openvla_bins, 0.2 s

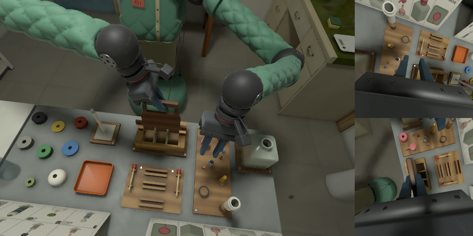R -47 -41 562, 37 52 77, -12 85 -52, 14. L 92 97 549, -25 77 59, -97 -21 -13, 28. Base. Camera 1485, 5 -51 -86

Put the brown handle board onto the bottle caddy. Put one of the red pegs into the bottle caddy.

128 130 128 128 127 127 0 128 128 128 128 128 128 66 128 128 128
